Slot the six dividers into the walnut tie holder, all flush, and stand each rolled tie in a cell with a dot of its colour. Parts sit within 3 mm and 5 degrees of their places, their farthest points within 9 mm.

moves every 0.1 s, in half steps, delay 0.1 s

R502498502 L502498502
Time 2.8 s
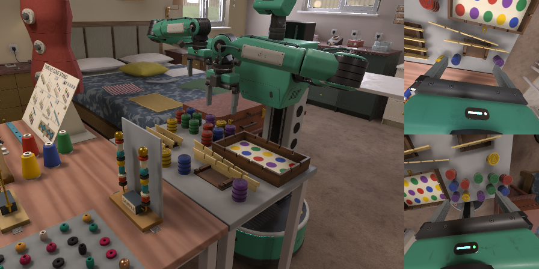C524 R499577578501600500433500574110e445534653 L519584496500600500568500427110e606540465

B495500498
B482500494
R504498504 B466500488
B457501485
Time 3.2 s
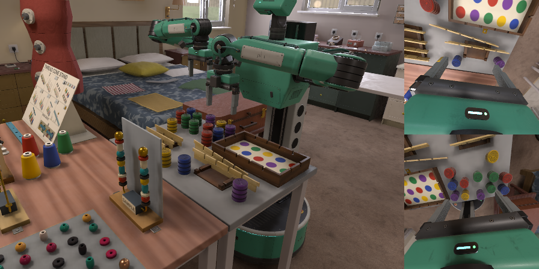C524 R501578582501600501433500575110e448533656 L521585500501600501567500426110e607540466

B458501485
B467500488
L494506492 B484500494
hold
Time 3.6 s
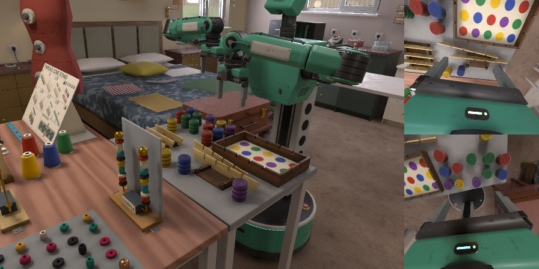C524 R514577598500600500436500577110e462534673 L530583515500600500564500423110e613540477

hold
hold
hold
hold
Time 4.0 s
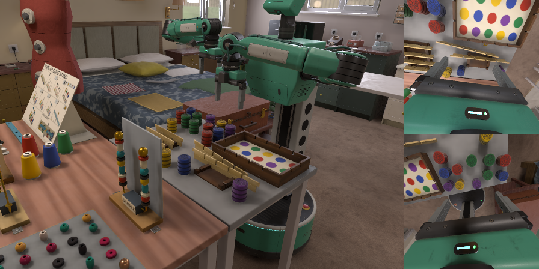C524 R512578596501600501436500577110e462534674 L528585513501600501564500424110e613540478

hold
hold
hold
hold
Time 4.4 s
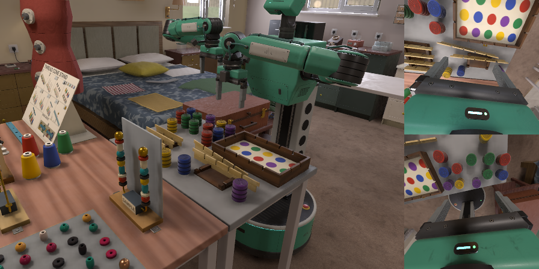C524 R512577597501600500436500577110e463534674 L529584514500600500564500423110e613540478

hold
R490512492500488500460 L500512500500512500460
R473526483500478500460 L496526498500524500460
R465536475500470500460 L494534498500532500460
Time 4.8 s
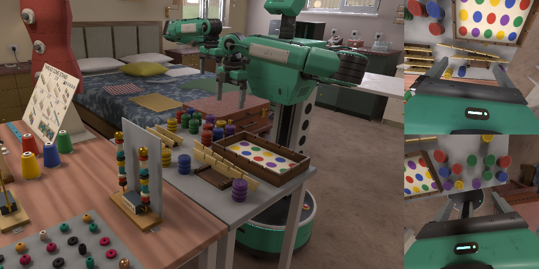C524 R511579596501600500432500573083e462534674 L529586514500600501560500420099e613541478

R463536476500464500460 L494532498500536500460
R463538476500460500500 L496530500500538500462
R463536476498462502500 L496530498500538502500
R463538476498462502500 L494532498500540502500
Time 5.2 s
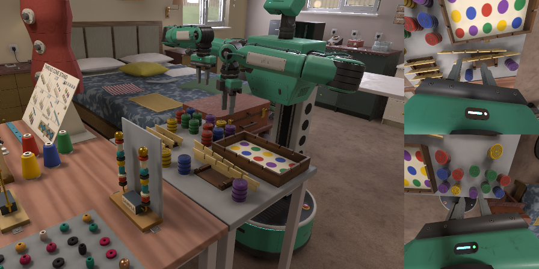C524 R503587590501600501415501553032e461542672 L527593513501600500537500407035e612545477

R463538476500462500500 L496532498500538500500
R463538476500462500500 L496532498500538500500e494514500
R463536474498460500500e498520490 L494532498500540500500
R463536474498460502500 L494530498500540502500
